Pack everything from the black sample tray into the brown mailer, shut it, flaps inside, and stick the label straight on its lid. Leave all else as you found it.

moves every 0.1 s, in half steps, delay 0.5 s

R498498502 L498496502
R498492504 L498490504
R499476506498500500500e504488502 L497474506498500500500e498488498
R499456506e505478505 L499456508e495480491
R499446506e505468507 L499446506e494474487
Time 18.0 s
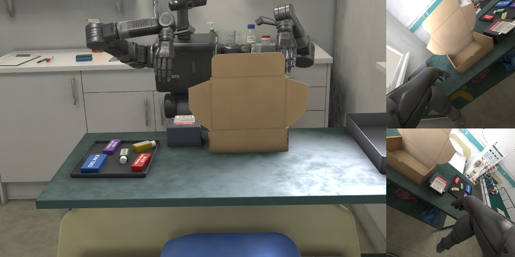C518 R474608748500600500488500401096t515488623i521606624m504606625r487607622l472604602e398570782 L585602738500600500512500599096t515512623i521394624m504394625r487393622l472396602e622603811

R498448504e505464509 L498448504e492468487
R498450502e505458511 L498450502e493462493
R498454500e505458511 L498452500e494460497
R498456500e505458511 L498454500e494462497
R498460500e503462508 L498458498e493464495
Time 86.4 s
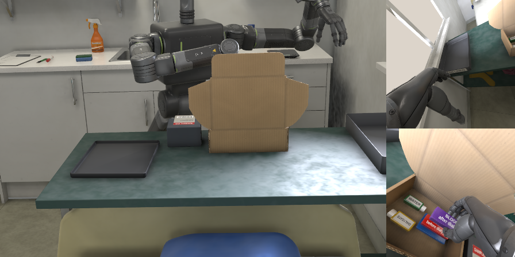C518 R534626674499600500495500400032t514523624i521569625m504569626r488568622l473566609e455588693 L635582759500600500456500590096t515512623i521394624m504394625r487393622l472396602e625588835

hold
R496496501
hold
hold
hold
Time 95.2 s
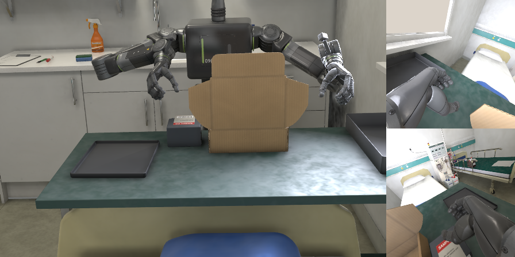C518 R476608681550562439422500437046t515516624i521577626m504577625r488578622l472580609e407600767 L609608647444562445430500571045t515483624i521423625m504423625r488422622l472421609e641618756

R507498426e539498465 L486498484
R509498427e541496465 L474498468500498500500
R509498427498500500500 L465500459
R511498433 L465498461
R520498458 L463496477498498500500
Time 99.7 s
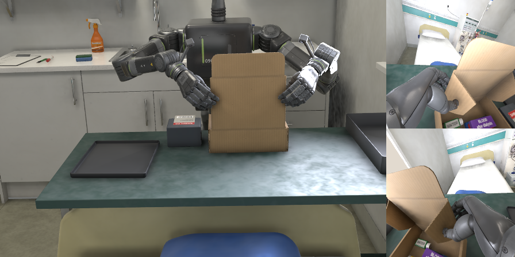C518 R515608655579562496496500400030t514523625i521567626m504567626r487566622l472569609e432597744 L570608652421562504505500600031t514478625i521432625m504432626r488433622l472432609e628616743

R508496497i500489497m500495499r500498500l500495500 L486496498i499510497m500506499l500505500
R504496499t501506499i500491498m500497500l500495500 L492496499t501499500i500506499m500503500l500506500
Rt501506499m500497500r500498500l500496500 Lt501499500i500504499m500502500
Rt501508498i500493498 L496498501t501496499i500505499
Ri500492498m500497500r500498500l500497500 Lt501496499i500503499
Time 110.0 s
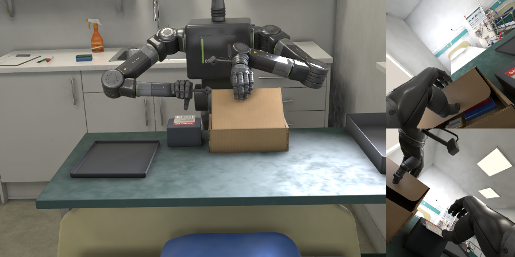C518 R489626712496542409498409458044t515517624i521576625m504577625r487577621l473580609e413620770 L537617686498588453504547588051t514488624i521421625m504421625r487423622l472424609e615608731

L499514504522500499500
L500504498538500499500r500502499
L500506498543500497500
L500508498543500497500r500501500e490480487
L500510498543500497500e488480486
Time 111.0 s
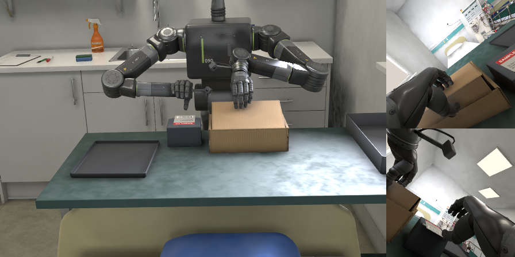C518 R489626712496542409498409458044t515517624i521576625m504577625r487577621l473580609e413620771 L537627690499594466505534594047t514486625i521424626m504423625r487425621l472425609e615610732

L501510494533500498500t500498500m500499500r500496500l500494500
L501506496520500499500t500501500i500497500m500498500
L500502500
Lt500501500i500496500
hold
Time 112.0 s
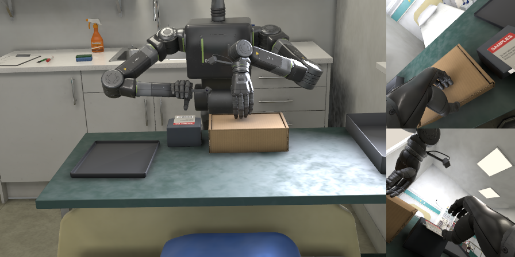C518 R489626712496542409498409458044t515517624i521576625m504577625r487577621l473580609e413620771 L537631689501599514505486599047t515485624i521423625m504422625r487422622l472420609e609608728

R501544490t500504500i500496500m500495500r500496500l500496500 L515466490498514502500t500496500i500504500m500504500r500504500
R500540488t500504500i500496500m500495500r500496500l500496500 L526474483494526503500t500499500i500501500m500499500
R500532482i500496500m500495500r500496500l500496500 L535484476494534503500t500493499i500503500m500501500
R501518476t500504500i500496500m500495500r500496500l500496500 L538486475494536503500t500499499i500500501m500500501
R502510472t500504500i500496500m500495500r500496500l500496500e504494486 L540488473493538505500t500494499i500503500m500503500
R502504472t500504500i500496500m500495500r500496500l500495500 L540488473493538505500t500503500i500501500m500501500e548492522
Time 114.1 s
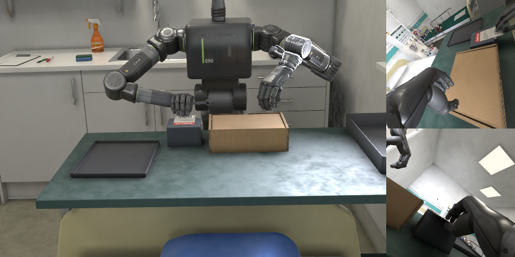C518 R489637703496542409498409458002t515538624i521555625m504555625r487555621l472553610e415622770 L564620667496600499584504555035t515478624i521428625m504428625r487428622l472425609e628603737

R518422484i499491496m500495498r500499500e510472469
R549444478e543490449
R578472474e573510435
R601490467e598522428
R607494465e605520433
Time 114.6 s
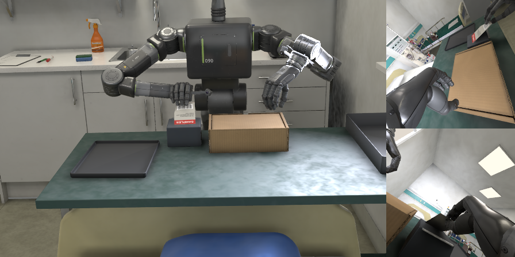C518 R489624701496542409498409458000t515542624i521553625m504554625r487549621l472551610e413616767 L567619665494600497589507546035t515478624i521428625m504428625r487428622l472425609e628602736

R611498466e610516442 L500496502
R609498468e611512452
R609498468e610508462
R607498467e607506469
R607498465e610502476
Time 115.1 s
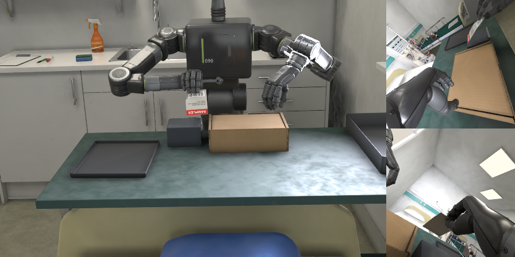C518 R503612694496542409498409458000t515543624i520553625m504553625r487549621l472551610e426615754 L567619665494600497589506546035t515478624i521428625m504428625r487428622l472425609e628602736

R599498468e601498483
R565498480e568496491
R525498495
hold
hold
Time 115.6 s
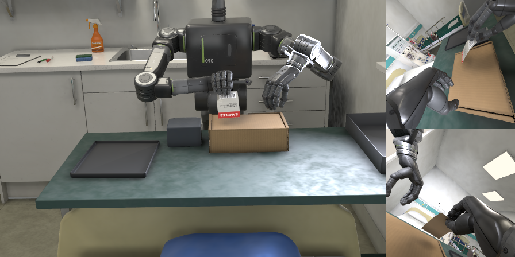C518 R531612685496542409498409458000t515543624i520553625m504553625r487549621l472551610e453618742 L567619665494600497589506546035t515478624i521428625m504428625r487428622l472425609e628602736

hold
Rt501514495m500495498
hold
L500498502
L500498502
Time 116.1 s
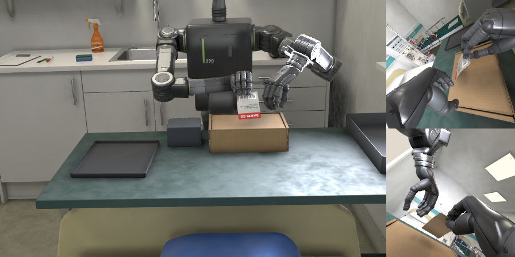C518 R545612680496542409498409458000t515543624i520553625m504553625r487549621l472551610e467617740 L567619665494600497589506546035t515478624i521428625m504428625r487428622l472425609e628602736

hold
hold
R498504502500502502500
R498510500499504504500m501494497 L496498501
R500516498499506506500 L477504505
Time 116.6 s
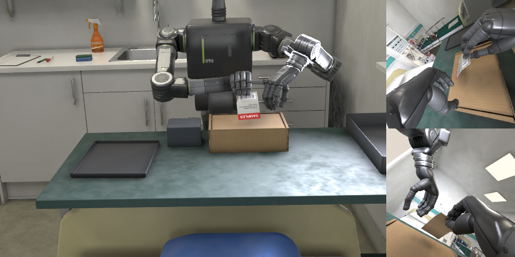C518 R544613680496542409498409458000t515542624i520553625m504553625r487549621l472551610e467617740 L567619665494600497589506546035t515478624i521428625m504428625r487428622l472425609e628602736

R500516498499506506500 L459508507
R500518500 L446512509
R499518504502500500500 L444512509
R498520512504500499500 L444512511
R498522518508500499500 L444512509
R499526522514500500500 L444512509e479504489
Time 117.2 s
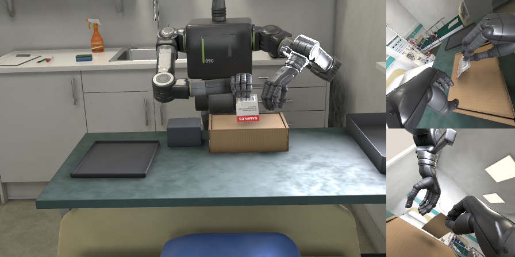C518 R545616680491542410500409458000t515542624i520553625m504553625r487549621l472551610e469618740 L564620665494600497588506546035t515478624i521428625m504428625r487428622l472425609e626603736

R499528520518500500500 L448514509
R498528514520500499500e501506504 L458520513
R499528508522500499500 L468530516
R499522504522500499500 L482530512
R500518502520500499500 L493524507
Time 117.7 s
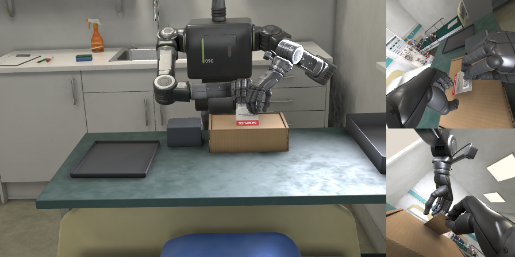C518 R545621682491545411500411454000t515542624i520553625m504553625r487549621l472551610e469621742 L552624667494600497589506546035t515478624i521428625m504428625r487428622l472425609e622605733

R498508502514500500500 L500514502
R498504502t501513495i500492497r501497499 L500510502
Lt500500501
hold
Lt499501501
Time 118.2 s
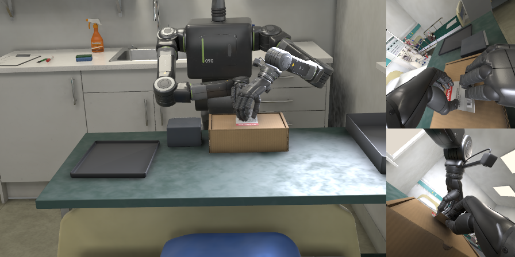C518 R545629684491561421499421439000t515542624i520553625m504553625r487549621l472551610e469623743 L544630669494600497589506546035t515478624i521428625m504428625r487428622l472425609e619608733

hold
hold
hold
hold
R498496502
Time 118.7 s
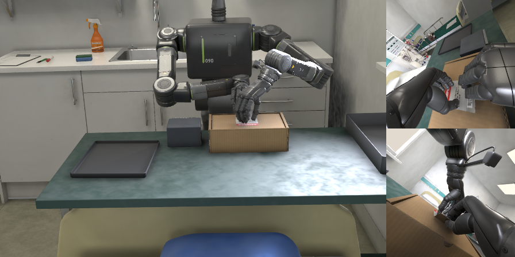C518 R545630684491564424500424435000t515542624i521553625m504553625r487550622l472551610e469624743 L544631669494600497588506546034t515478624i521428625m504428625r487428622l472425609e619609733

Ri500494497r501495497
Lt499502500
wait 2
Rt500507497i500497499m500498498r500498499 L500508502
Rt499500500i499500500m500499500r500500501
Rt500499500i500501500m500501500r500501500l500501500
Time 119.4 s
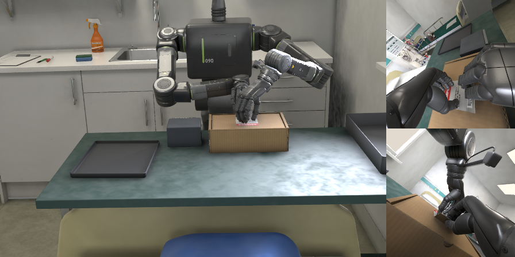C518 R545630684491564424500424435000t515542624i521552625m504552625r488550622l472551610e469624743 L544631669494600497588506546034t515478624i521428625m504428625r487428622l472425609e619609733

R499494504t500499500i500502500m500502500r500502500l500502500 L500508502t498502501
R499492504t500499499i500503500m500503500r500503500l500503500
R499490504t500498499i500504500m500504500r500503500l500504500
R499490504t499492499i500509500m500509500r501508499l500511500
R499488504t499489499i500511501m500511501r500512499l500515500
Rt499489499i500508501r500511500
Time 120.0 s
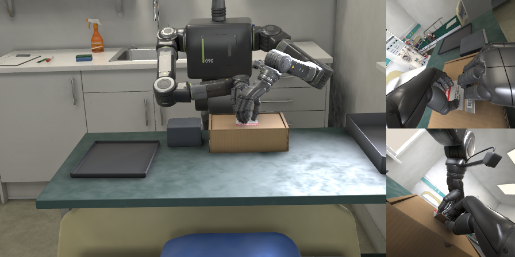C518 R545630684491564424500424436000t515540625i521553625m504552625r487551623l472551610e469624743 L544632669494600497588506546035t515478624i521428625m504428625r487428622l472425609e619609733

Rt499493499r500508500
Rt498496499i500501500r500503500
hold
Rt498499500 Lt497501500
R499494508t498501500
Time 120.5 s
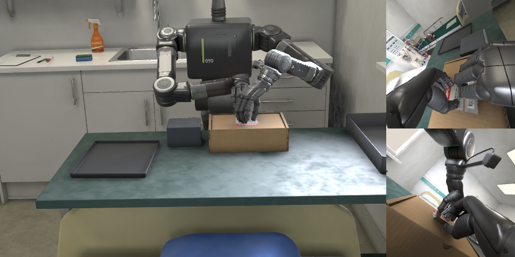C518 R544629684491564424499424436017t516530625i521562625m504562624r488559621l472562610e469623743 L544631669494600497588506546035t515478625i521428625m504428625r487428622l472425609e619609733

R499494510t498502500
R498492514t498503500
R499492520 Lt497501499
R501492526t498502500
R500490530t498502500
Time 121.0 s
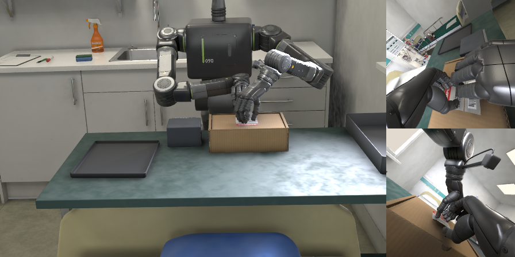C518 R545628684491564424499423436028t515523624i521566625m504566625r488567622l472569610e470623743 L544631669495600497588506546035t516478625i521428625m504428625r487428622l472425609e619609733

R499494522t500502500 Lt496501500
R499498510t501501500e501496496
hold
R498498500
Lt496501501
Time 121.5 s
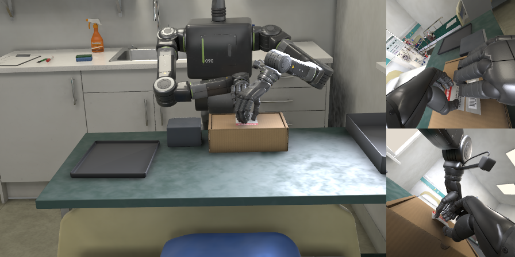C518 R545627687491564424499423436025t514526624i521566625m504566625r488567622l472569610e470624743 L544632669495600497588506546035t516479624i521428625m504428625r487428622l472425609e619609733

hold
hold
hold
R498500500
hold
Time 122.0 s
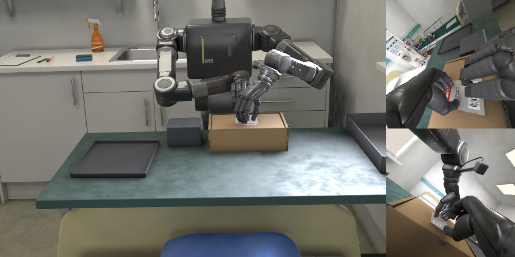C518 R545627689491564424499423436024t515527624i521566625m504566625r488567622l472569610e470623743 L544632669494600497588506546035t515479624i521428625m504428625r487428622l472425609e619609733

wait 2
R490480515 L500500500
R476462527 L500490500
R450452532500500498500 L499476506
R426456527502500496500e434486499 L500462518t500501500
R406458522504498497500e413482505 L499466538t503499500
R399462517504498497500e404482512 L501480553
R396468513504500499500e399486519 L501502559
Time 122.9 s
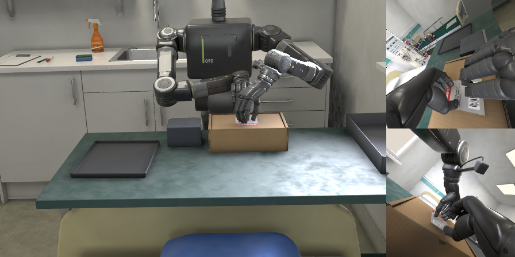C518 R544626690491564424500424436024t515527624i521566625m504566625r488567622l472569610e469623743 L544631669495600497588506546035t515478624i521428625m504428625r487428622l472425609e619609733

R394474509504500499500e397484529 L502516551
R392476506506500497500e392482539 L499524536
R392476506506500497500e393478547 L500524518
R392476506504500497500e392474555 L499522508
R401478505504498497500e402472560 L498516504
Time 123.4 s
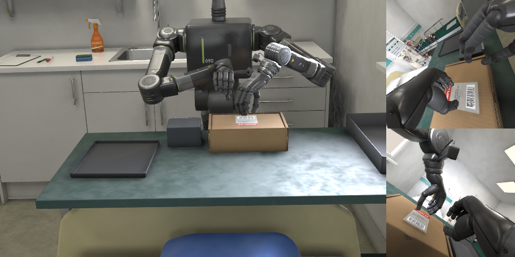C518 R527616696494566425498425434024t515527624i521566625m504566625r488567622l472569610e453620744 L544626675494600497589507546036t514479625i521428625m504428625r487428622l472425609e622607734

R435484504e436480542 L498508502
Re473490519 L500502502
L500492500
R502500500 L504478501t502499500
L516448504
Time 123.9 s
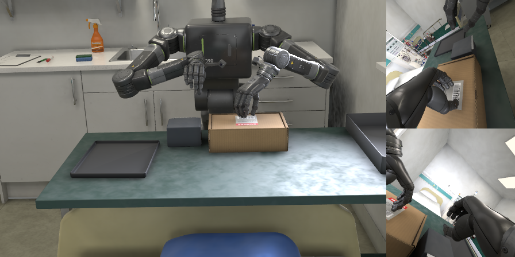C518 R500610698496570428497428430024t515527624i521566625m504566625r488567622l472569610e426615754 L544631683494600497588507546035t515478625i521428625m504428625r487428622l472425609e626611739

L535426509500498500500t501500500
L563432512500490500500
L585454513500484500500t499500500
L599468513500482502500
L603472511500482502500
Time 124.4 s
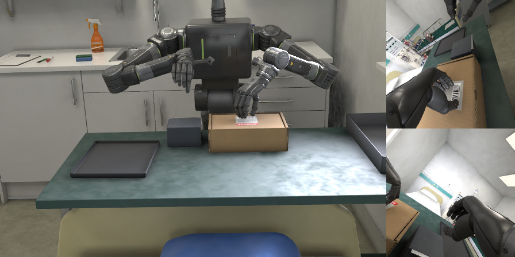C518 R492608698497571429497429429024t515527624i521566625m504566625r488567622l472569610e418612760 L544630682494600497589506546035t515478625i521428625m504428625r487428622l472425609e626610738

L603474511500480502500
L603474513498480500500e562470564
L601474515500480500500
L601472513500480500500
L601474513500480500500
